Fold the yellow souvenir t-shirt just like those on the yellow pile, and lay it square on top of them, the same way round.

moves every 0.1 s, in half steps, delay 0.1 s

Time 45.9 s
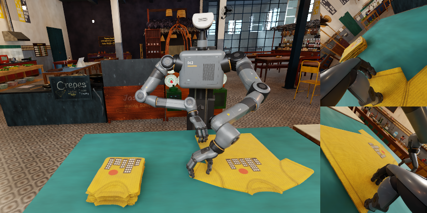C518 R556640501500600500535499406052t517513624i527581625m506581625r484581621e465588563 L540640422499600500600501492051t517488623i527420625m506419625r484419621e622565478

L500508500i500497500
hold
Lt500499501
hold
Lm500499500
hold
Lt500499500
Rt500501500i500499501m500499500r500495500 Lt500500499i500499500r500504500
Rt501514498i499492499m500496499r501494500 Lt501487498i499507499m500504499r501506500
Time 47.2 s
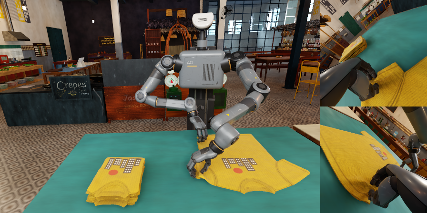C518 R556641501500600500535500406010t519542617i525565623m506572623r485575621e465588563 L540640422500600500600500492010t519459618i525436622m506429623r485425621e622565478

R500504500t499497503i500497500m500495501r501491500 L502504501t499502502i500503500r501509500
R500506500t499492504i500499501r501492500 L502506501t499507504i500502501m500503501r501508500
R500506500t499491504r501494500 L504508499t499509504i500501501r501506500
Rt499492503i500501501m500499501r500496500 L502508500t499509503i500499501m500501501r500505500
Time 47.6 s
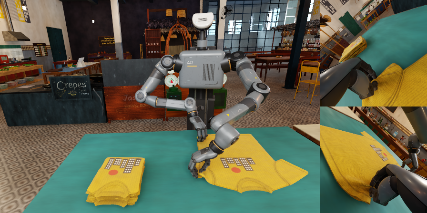C518 R556641501501600499535499406005t518541619i525561622m506565623r486565621e465588563 L540640422499600500600501492003t518458619i525440622m506436623r486436621e622565478

Rt499493502i500502501m500500501r500497500 L504510499t499507503r500504500
Rt499494502 Lt499506502i500498501m500500501
Rt499494502i500503501m500501501 Lt499506502i500497501m500499501r500500499
Rt499492502i500505501m500503501r500504500 L504510499t499509502i501494502m500496501r500495500
Rt499489502i501508501m500506501r499509500 Lt499513503i501490502m500493501r499490500
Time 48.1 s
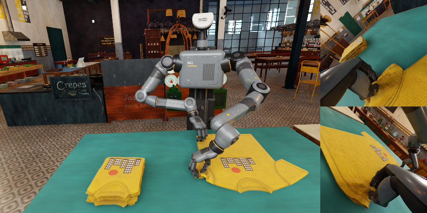C518 R556641501501600499535499406012t517535622i525562623m506565623r486561621e465588563 L540640422499600500600501492008t518464621i525440623m506437624r486441621e622565478

Rt500488502i501508501m500506501r499510500 L502510500t499513502i501490501m500492500r499490500
R498508500t500488502i501507501m500506501 L502510500t499513502i501490501m500493501r499493500
Rt500488501i500505501 Lt500512501i501492500m500495500
R498508500t500489501i500504501m500504501 L504510499t500512501i500497500
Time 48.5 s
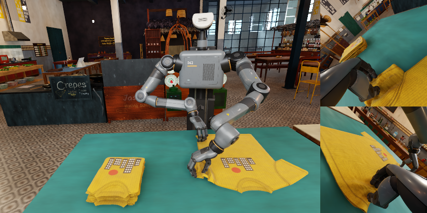C518 R556640501501600499535499406025t517528623i526570624m506570624r485571621e465588563 L540640422499600500600501492024t517471623i526430624m506430624r485430621e622565478

R498506500t500490501 Lt500512501i500501500
Rt500498500i500501500m500501500r500495500 L506508499t500502501i500504500m500503500r500503500
Rt501514498i499493499m500496499 Lt500499501m500504501
Rt502527493i499486496m500492498 Lt500500501i500501501m500501501
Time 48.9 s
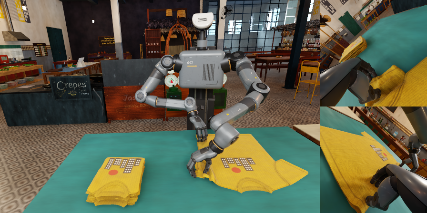C518 R556640501501600500535500406035t517521623i526572625m506572624r485571621e465588563 L540640422500600500600500492032t517477623i526429624m506428624r485429621e622565478

Rt504536487i498480494m500490497r500498500 Lt501489498i500506499m500502499r500503500
Rt503525490m500492498r500497500 Lt502477493i499513496m500506497r500504500
R500504498t501509497i499493498r500496500 L500510502500500500500t503472490i499516495m500508497
Rt500501501i500496500m500497501r500496500 L499506502t501484495i499509498m500506499r500503500
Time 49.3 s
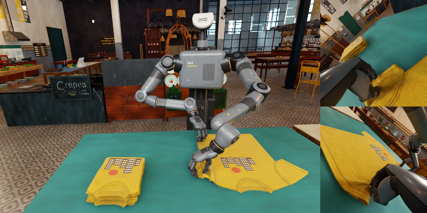C518 R555641501500600500535500406001t519545618i525560622m506565622r486566621e465588563 L540640422500600500600500492015t518466621i525436623m506432623r486434621e622565478

R500506500t499497502i500498501m500498501r500496500 L500504500t500498500i500502500m500502501r500503500
Rt499495503i500499501m500499501r500496500 Lt500503502i500502500r500504500
Rt499495503i500501501r500496500 L502506500t500506503i500501501r500504500
Rt499495502 L502508500t499507503i500500501m500499501
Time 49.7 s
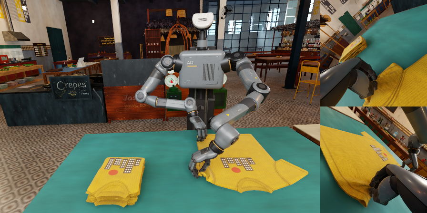C518 R556641501501600499535499406003t518542620i525559623m506563623r486561621e465588563 L540640422500600500600500492001t518457619i525440623m506438622r486438621e622565478

R498506500t500495502i500502501 Lt499507503i500499501m500499502r500502500
Rm500500501r500499500 Li500498501r500502500
Rt500495501i500502501 Lt499507503
Ri500503501 Lt499506502
Rt499494501i500504501m500501501r500503500 Lt499508502i500498500m500497501r500497500
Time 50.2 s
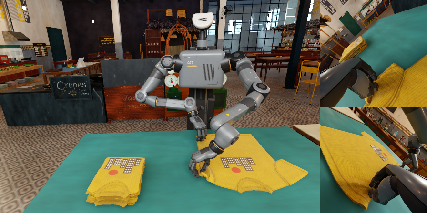C518 R556640501501600499535499406007t518538622i525559624m506563624r486558621e465588563 L540640422500600499600500492005t518461621i525439624m506439623r486442621e622565478

Rt499493502i500505501m500502501r499506500 Lt499509502i500497500r499494500
Rt499493502r499506500 Lt499510502i500497501m500497501r499494500
Rt500493502i500504501 L504510499t499510502m500497501
R500506500t500492501i500504501m500502501 Lt500511502i500499500m500497501r500498500
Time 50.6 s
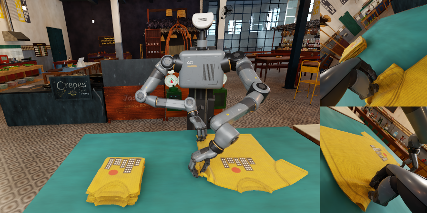C518 R556640501501600499535499406012t517534623i525562624m506563624r486563621e465588563 L540640422500600499600500492010t517464622i525436624m506437624r486437621e622565478

Rt500499500i500501500m500500501r500495500 L506510499t500502501i500502500m500499501r500505500
Rt501509498i500495499m500498499r501494500 Lt501491498i499507498m500503499r501506500
Rt501518495i499491497m500495498 L504508499t502481494i499512496m500506498
Rt503524491i499487496m500493497 Lt503476490i499514494m500507497
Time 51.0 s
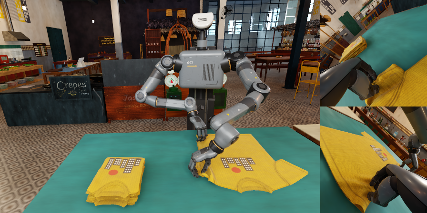C518 R556640501501600500535499406013t517533623i525563624m506563624r486561621e465588563 L540640422500600499600500492011t517465622i525438624m506437624r486439621e622565478

Rt503525488i499486494m500492497 Lt503477489i499513495m500507498r500502500
R498504500t503523488i499486494m500492497r500499500 L500506500t503478489i499515494m500506498
Rt503523488i499485494 Lt504478489i499516494
R498506500t503524487m500491497r500498500 L500508500t504478489m500506498r500502500
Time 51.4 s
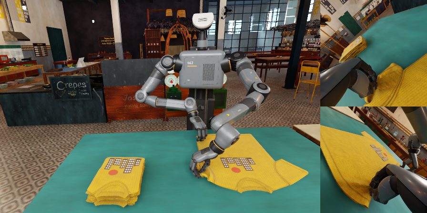C518 R556641501501600500535499406000t518543620i525558623m506561623r486558621e465588563 L540640422500600500600500492000t517456620i525441623m506442622r486442621e622566478

Rt503523488 Lt504480490
Lt504481491i499515494r500502500
R498508499t503524488i499484494 Lt504478489i499517493m500507498
Rm500490497 L500508500t504477488i499518493r500501500
Rt503525487r500499500 Lm500508497r500501500
R498506500i499483493 Lt505476487i498519492r500501500
Rm500490496r500499500 Lr500501500
Lt505475487m500508497r500501500
Rm500489496
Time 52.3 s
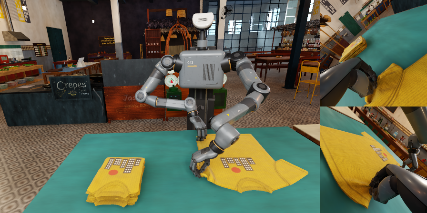C518 R556641501501600499535499406000t518543621i525558624m506561624r487555621e465588563 L540640422500600500600500492000t516456620i524442624m506443623r487446621e622566478

hold
Rt503526486r500499500 Li498519492
Ri499482493
Lr500501500
R497504497 L501504498
R497496495 L503494495i498520491m500509496
R495484489502498501500t504527486 L506478492500498500500
R494470485 L507460488500496500500
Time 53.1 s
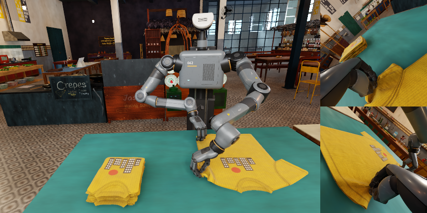C518 R555640500500600500535500407000t518543621i524558624m506560624r487555621e465588563 L540639422500600500600500493000t516455620i524442624m506443624r487447621e622565478

R493458481500496500500 L513446484500496500500
R492450477i499482492m500489495r500499500 L514438482500496500500
R487448474500498502500 L518436481502496500500
R487450472500498502500 L518436481502494500500
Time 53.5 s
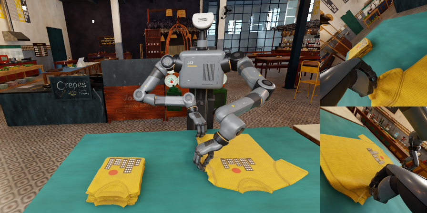C518 R553630496500600500538500407000t518543621i525558624m506560624r487554621e463585559 L543627418500600500600500496000t516455620i524442624m506443624r487447621e627561476

R487450472500496502500e484476469 L520436480500492500500
R483448473500494500500e480470470 L522438482500490498500
R479448474500494500500e478468477 L527440483502488500500e527468493
R475448475500494500500 L528440480500488500500
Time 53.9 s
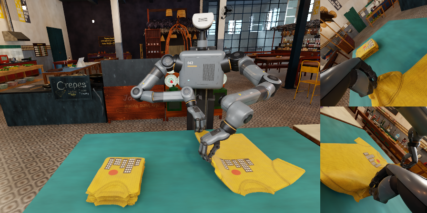C518 R550619490500600501541501409000t518543621i525558624m506560624r487554621e460580553 L548613414501600500600499502000t516455620i524442624m506443624r487447621e632556475

R473448474500494500500 L532438479500488500500
R470450473500494500500 L534440481500486500500
R468450473500494500500 L536442480500486500500
R468450471500494502500 L536442480500488500500
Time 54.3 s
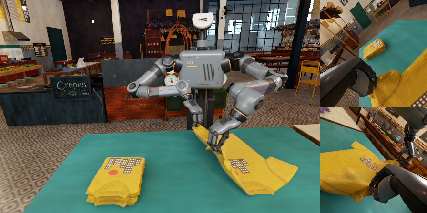C518 R544608483500600500545501411000t518543621i525558624m506560624r487554621e455573549 L555600410500600500599500513000t516455620i524442624m506443624r487447621e639549474

R468450471500492502500 L534442481502488500500m500509496
R470450471500492500500 L534444479502486500500
R473450468500494500500 L530444482500486500500
R476450465500494500500 L527444485498486500500t505475486e519470501
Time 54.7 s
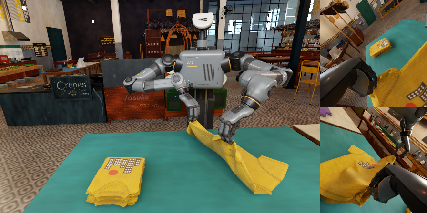C518 R537597477499600501550501413000t518543621i525558624m506560624r487554621e450564547 L563587405500600501597499523000t516455620i524442624m506443624r487447621e644544475

R485460473498496500500 L521456486498490500500
R493480487498498500500 L511480493
L502496500500498500500
hold
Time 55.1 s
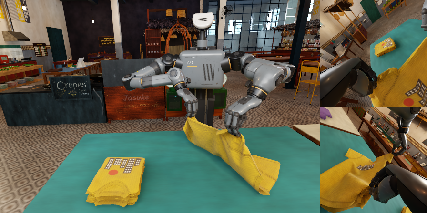C518 R534590472499600500552500415000t518543621i525558624m506560624r487554621e449558544 L566580403500600500596500528000t516455620i524442624m506443624r487447621e647540475

hold
hold
hold
R502502501
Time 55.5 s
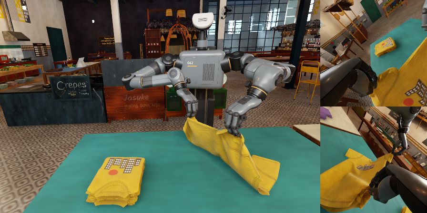C518 R534590472499600500552500414000t518543621i525558624m506560624r487554621e449558545 L566580403500600500596500529000t516455620i524442624m506443624r487447621e647540475

L500502502
hold
hold
L500498500
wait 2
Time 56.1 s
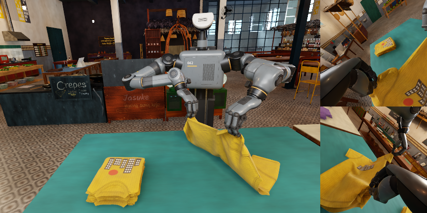C518 R534590472499600500552500414000t518543621i525558624m506560624r487554621e449559544 L566580403500600500596500529000t516455620i524442624m506443624r487447621e647540475

hold
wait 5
R492478485498496500500 L509476496496492501500
R486454469494490501500 L520452489492484502500
R484444461492488502500 L526442487488482503500
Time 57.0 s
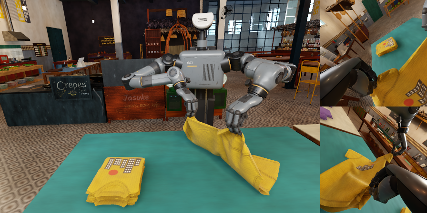C518 R533587470499600499554499416000t518543621i525558624m506560624r487554621e449558544 L567577402500600498594501533000t516455620i524442624m506443624r487447621e648539476

R482444461492490500500e494464485 L524444490488482503500t505475487
R482444461492490500500 L522444488491482504500
R481444459492490502500 L519444487491482504500
R483446459492490502500 L520446489490482502500r500501500
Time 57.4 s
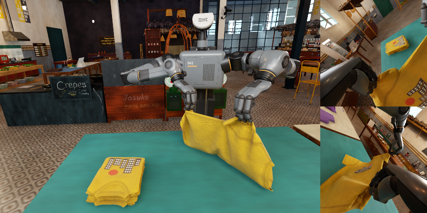C518 R529575461499600492561495421000t518543621i525558624m506560624r487554621e448550540 L573564399498599489589507545000t516455620i524442624m506443624r487447621e654535478

R483446457492490500500 L520448489490482502500t506475486m500510496e519476512
R483444457492490500500 L520448491490482502500
R483446457490488502500 L518448491488482503500
R483448457490490502500 L516450490488482503500i498521491
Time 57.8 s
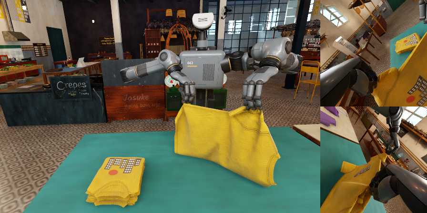C518 R525563451499599486567491426000t518543621i525558624m506560624r487554621e449545536 L577553397498598481582512557000t516455620i524442624m506443624r487448621e658530480

R482450455492490502500 L516452490490482502500t506474486
R482452453492490502500 L516452490490482502500
R482454453492490500500 L516454490491482504500m500510495
R482458453492490500500 L516458490488482503500r500501500
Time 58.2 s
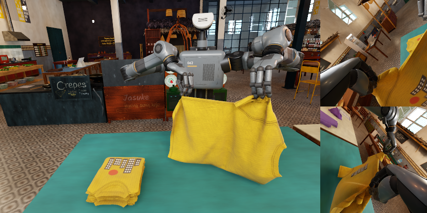C518 R521552441499598480573487432000t518543621i525558624m506560624r487554621e451541530 L580542394499596473573519566000t516455621i524443625m506443624r487448621e660527482

R482460453490490502500 L514460490488482503500m500511495
R481462451488490503500 L512462491491482504500
R483466449486490503500 L512466489491484504500
R485468448485490504500 L512468489489484507500
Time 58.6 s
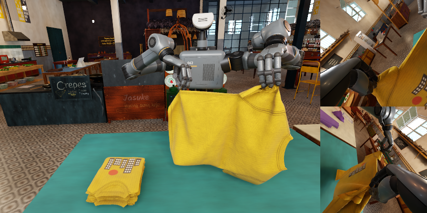C518 R517543430499596473578483440000t518543621i525558624m506560624r487554621e454538525 L584533392500594466562527574000t515455621i524443625m506443625r487449621e661525483

R487470448485492504500 L512468489490484509500
R490468445483492504500 L512468489489486507500e505490505
R493470442481490505500 L512468489489486507500
R493472442483490504500 L510470489490484509500
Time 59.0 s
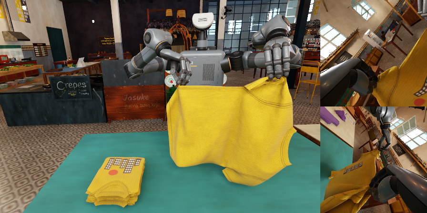C518 R515536417498592461583479448000t518543621i525558624m506560624r487554621e459535519 L586526389499591458552536578000t515454621i524443625m506443625r487449621e662524484

R495474439483492504500 L510472489490484509500
R496476437483492504500 L507474488489486507500t506474486
R498476436483492504500 L507476488489486507500
R500476434481492505500 L507476488490484509500
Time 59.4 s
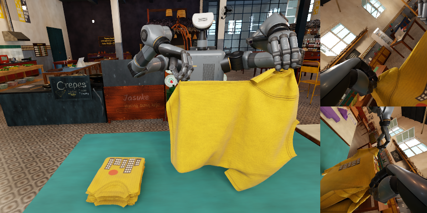C518 R513531403499587450587476456000t518543621i525558624m506560624r487554621e466533512 L588520386499587451540545580000t515454621i524443625m506443625r487449621e662524483

R500480434481492505500 L507478488490484509500
R499482440485492504500 L506480490491486506500
R499486447486492503500 L504484493493490504500
R500490461488494503500 L502490493493492504500
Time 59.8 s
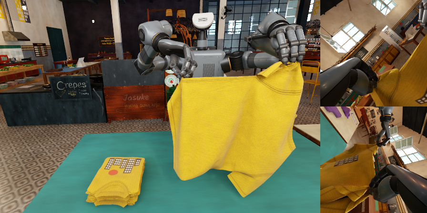C518 R513526389500580440590474465000t518543621i525558624m506560624r487554621e476528505 L589515383500584445529552580000t515454621i524443625m506442625r487449621e660524482

R499492473492498502500 L501494496495494503500
R499494488
R500498498498500500500 L500496500
hold
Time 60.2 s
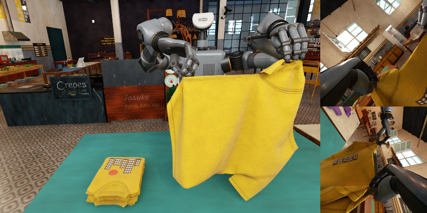C518 R513525383500577436591474468000t518543621i525558624m506560624r487554621e483524502 L590514382500582443525555580000t515454621i524443625m506442625r487449621e660525482

hold
L500500502
hold
hold
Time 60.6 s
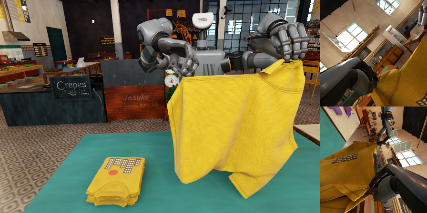C518 R513525384500577436591474468000t518543621i525558624m506560624r487554621e483525502 L590514382500582443525555580000t515454621i524443625m506442625r487449621e659525482

hold
hold
hold
hold
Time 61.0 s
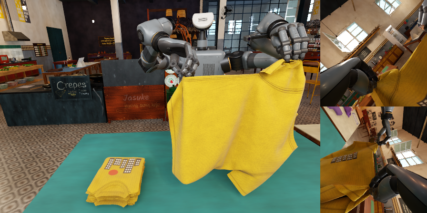C518 R513525384500577436591474468000t518543621i525558624m506560624r487554621e483525502 L590514382500582443525555580000t515454621i524443625m506442625r487449621e660525482

hold
hold
hold
hold
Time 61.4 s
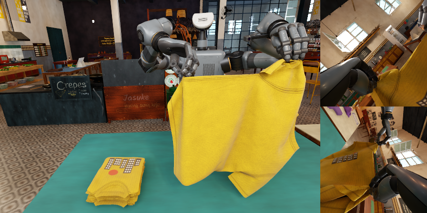C518 R513525384500577436591474468000t518543621i525558624m506560624r487554621e483525502 L590514382500582443525555580000t515454621i524443625m506442625r487449621e660525482

hold
hold
hold
hold
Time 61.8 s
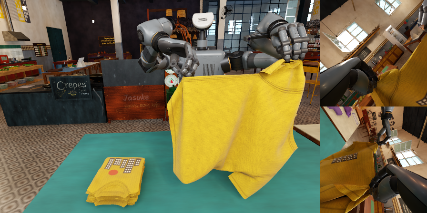C518 R513525384500577436591474468000t518543621i525558624m506560624r487554621e483525502 L590514382500582443525555580000t515454621i524443625m506442625r487449621e660525482

hold
hold
hold
hold
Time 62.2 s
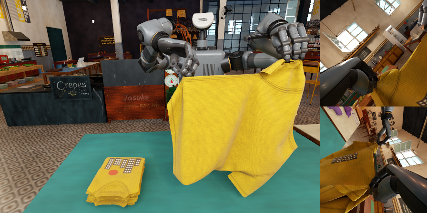C518 R513525384500577436591474468000t518543621i525558624m506560624r487554621e483525502 L590514382500582443525555580000t515454621i524443625m506442625r487449621e660525482

hold
hold
hold
hold
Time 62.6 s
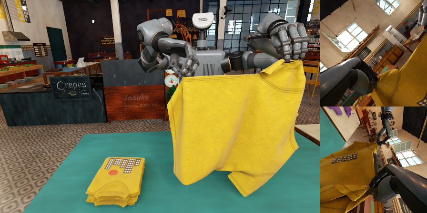C518 R513525384500577436591474468000t518543621i525558624m506560624r487554621e483525502 L590514382500582443525555580000t515454621i524443625m506442625r487449621e660525482

hold
hold
hold
hold
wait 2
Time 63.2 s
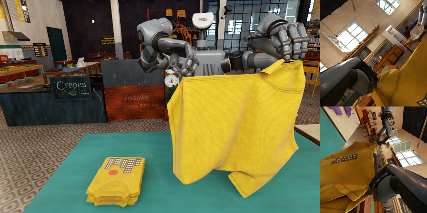C518 R513525384500577436591474468000t518543621i525558624m506560624r487554621e483525502 L590514382500582443525555580000t515454621i524443625m506442625r487449621e660525482

hold
hold
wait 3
R500504506 L500504508
R502510516502498500500 L500510516502498500500
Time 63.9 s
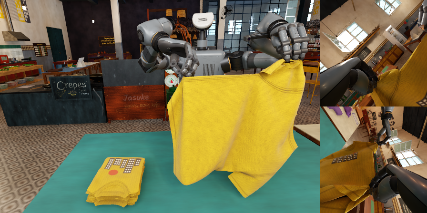C518 R513525384500577436591474468000t518543621i525558624m506560624r487554621e483525502 L590514382500582443525555580000t515454621i524443625m506442625r487449621e660525482

R503518526504498501500 L499518529504498501500
R503522534504498501500e463520518 L497524538506500500500
R505530542507496502500 L497530546506500500500
R506532546507496502500 L498532550506500500500
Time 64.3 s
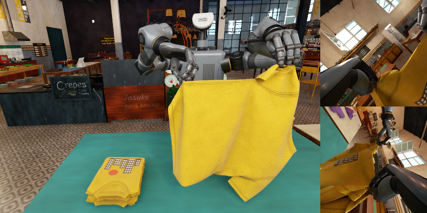C518 R514530390500579438592475469000t518543621i525558624m506560624r487554621e477529504 L589519389500584446524553581000t515454621i524443625m506442625r487449621e663526484

R506534546507496502500 L498536550508500500500e526498522
R504536547509496502500 L498536550508500500500e524494523
R501536545511496501500 L500538548508500500500
R501538545511494501500 L500540548508500500500
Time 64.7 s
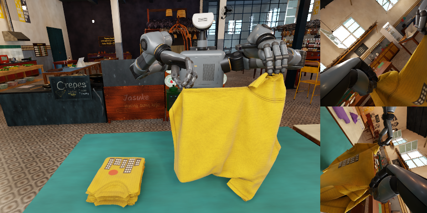C518 R515538400500582443593479470000t518543621i525558624m506560624r487554621e469535510 L589527400500587450524548584000t515454621i524443625m506442625r487449621e668526489

R503536543511494501500 L498538548506498500500
R503538543511494503500 L498538548506498500500
R503538545511494503500 L499538546508498500500
R501540545511494501500 L499540546508498500500
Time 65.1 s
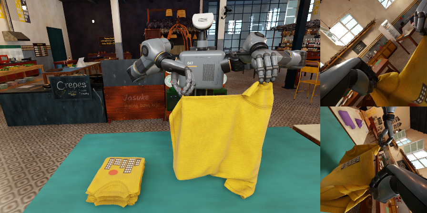C518 R516546410501586449595483473000t518543621i525558624m506560624r487554621e464539514 L589536410501589454523544587000t515454621i524443625m506442625r487449621e673527493

R501540543511494501500 L499540546508500500500
R499540544511494503500 L499542546508500500500i498521491
R501542543511494503500e481508523 L499542546508498500500
R500542541511494503500 L499542546506498500500t506474486
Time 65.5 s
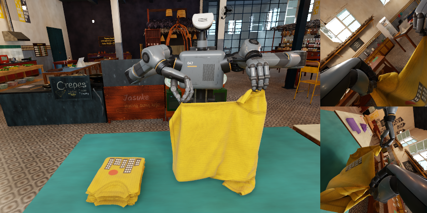C518 R516555420502590456596487476000t518543621i525558624m506560624r487554621e460543520 L588545420501591459522539589000t515454621i524443625m506443625r487449621e676527498

R498542542511494501500 L499542546506498500500i498521490
R498542542511494501500 L501542543508500500500r500501500
R499534535509494502500 L499534535506500500500t506473485
R499528527507496502500 L499528529504500501500m500512494
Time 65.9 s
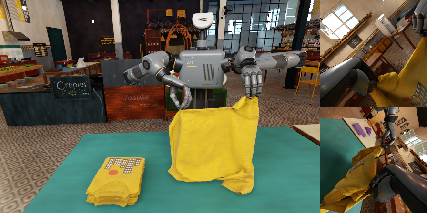C518 R516565429502593463597490479000t518543621i525558624m506560624r487554621e456546525 L588554430501593464522535591000t515454621i524443625m506442625r487450621e679527501

R500526525507496502500 L496526526504500501500e501544498
R500526525507496502500 L494526526504500499500e485630489
R498528525507496502500 L500526525504498501500e460696496
R498530525507496502500 L508528523504498501500e432710517
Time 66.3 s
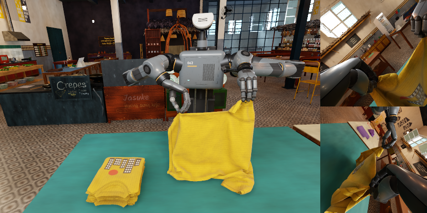C518 R516571435501595468598492482000t518543621i525558624m506560624r487554621e454548528 L587560436500594466522533592000t515454621i524443625m506442625r487450621e678540501

R497532528509496502500 L506532525506498499500e401700534
R496534532509496502500 L504534530506496499500e377678550
R496538534509494502500 L501538535506496499500e368648567
R496538534509494502500 L500538533506498499500e377610577
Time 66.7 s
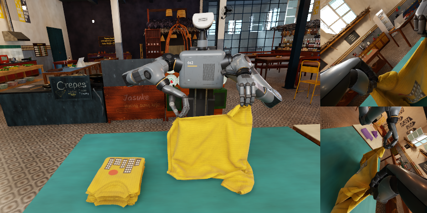C518 R515578441501596474599495484000t518543621i525558624m506560624r487554621e452550531 L588568442500596471520529594000t515454621i524443625m506442625r487450621e659582509

R497534530509496502500 L500534531504498499500e392578577
R498528523506498500500 L500528525504498499500e417550563
R498520517504498501500 L500520516e443528544
L500510506e472512522
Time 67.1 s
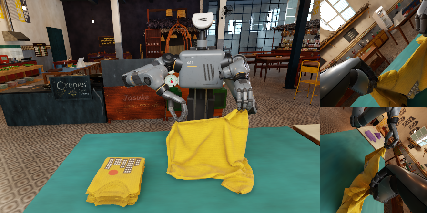C518 R515585447501598479599497487000t518543621i525558624m506560624r487554621e451552535 L588575449500597474519525595000t515454621i524443625m506442625r487450621e636601525

R500502502
L500500500
hold
hold
